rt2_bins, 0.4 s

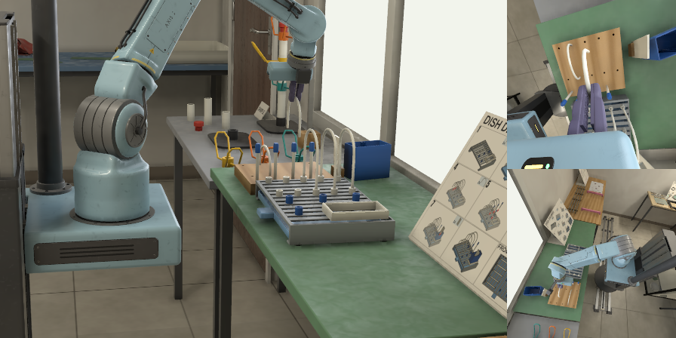R 533 363 197, -1 36 -93, 100 0 -1, 5. Base. Camera -33 -1624 538, 22 94 -25, 98 -22 2

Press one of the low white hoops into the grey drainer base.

0 95 66 136 126 127 126 255 128 128 128
